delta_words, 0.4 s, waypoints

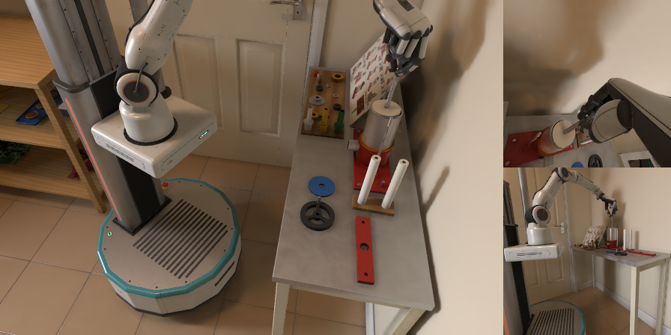R 396 502 869, 3 100 -8, 70 -8 -71, 1, tips 22 52 176, 35 73 178, 8 75 177, -14 61 80, -31 59 73. Base. Camera 1594, -1 71 70, 100 1 0

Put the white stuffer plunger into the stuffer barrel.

R right 1 down 53 close 1t504512496i497491496m500497499r500500500l501499501
